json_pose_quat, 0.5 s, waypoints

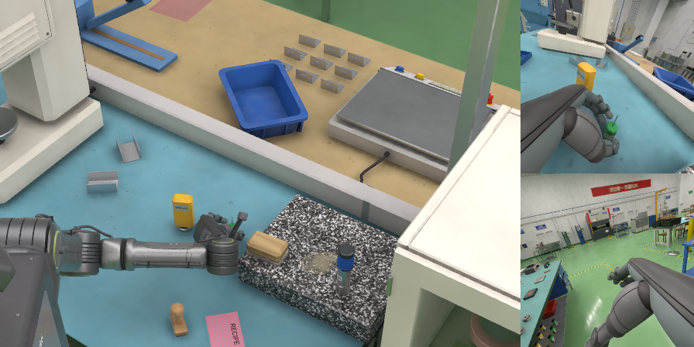R 597 -508 390, 76 11 -64, 25 -96 14, 114, tips 18 -13 147, 25 124 148, 5 125 149, -15 125 145, -33 123 122. L 410 770 29, 44 61 -66, 81 -59 0, 40, tips 18 -27 148, 28 -85 149, 7 -85 149, -12 -48 78, -25 -47 71. Camera 475 -764 1629, 1 74 -68, 100 -1 -1
{"right": {"position": [0.597, -0.508, 0.390], "rotation": [0.009, 0.893, 0.144, 0.426], "gripper": 0.114, "thumb": [0.018, -0.013, 0.147], "index": [0.025, 0.124, 0.148], "middle": [0.005, 0.125, 0.149], "ring": [-0.015, 0.125, 0.145], "little": [-0.033, 0.123, 0.122]}, "left": {"position": [0.410, 0.770, 0.029], "rotation": [0.188, -0.812, -0.413, -0.367], "gripper": 0.040, "thumb": [0.018, -0.027, 0.148], "index": [0.028, -0.085, 0.149], "middle": [0.007, -0.085, 0.149], "ring": [-0.012, -0.048, 0.078], "little": [-0.025, -0.047, 0.071]}}

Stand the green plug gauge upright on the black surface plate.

{"right": {"rotation": [0.008, 0.893, 0.144, 0.427]}, "left": {"position": [0.411, 0.772, 0.027], "rotation": [0.187, -0.812, -0.412, -0.367], "gripper": 0.034, "thumb": [0.018, -0.030, 0.148], "index": [0.028, -0.082, 0.149], "middle": [0.007, -0.081, 0.149], "little": [-0.025, -0.047, 0.070]}}
